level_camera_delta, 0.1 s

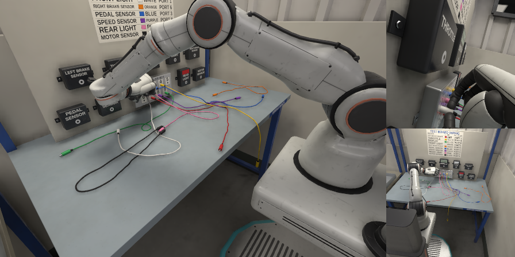R -251 325 869, -5 75 66, 54 -53 65, 0, tips 25 50 154, 28 77 157, 9 62 90, -14 58 81, -31 59 73. Base. Camera 422, -1 52 86, 100 2 0

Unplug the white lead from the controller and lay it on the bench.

R506500495500500500500t502516492i502483489m500502498r500502499l500500499 B500500500
